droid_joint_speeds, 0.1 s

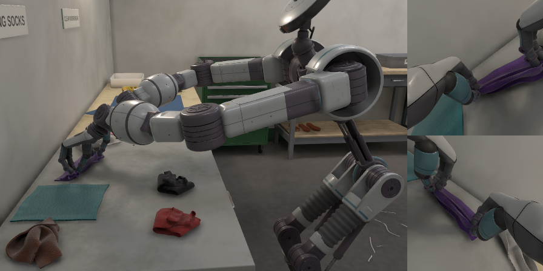R joints 109 45 -91 87 46 -49 57, 925 -237 837, 14 0 -99, 99 4 14, 4, tips 22 46 153, 30 70 155, 6 70 154. L joints 108 16 -89 68 43 -54 58, 976 -59 838, 14 -2 -99, -98 15 -14, 3, tips 23 -48 153, 30 -71 155, 6 -70 154. Torso joints 392. Base. Camera 666 1332 1394, -12 -95 -30, -99 12 1

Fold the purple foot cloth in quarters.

[0.03, -0.01, 0.00, -0.03, 0.17, -0.05, -0.11, 0.90, -0.002, -0.014, 0.000, -0.002, 0.009, -0.001, 0.000, 0.015, 0.001, 0.02, -0.02, 0.00, -0.03, 0.08, -0.05, -0.07, 0.88, -0.002, 0.011, 0.007, 0.000, 0.000, 0.000, 0.000, -0.009, 0.005, 0.000, 0.000, 0.000, 0.00]
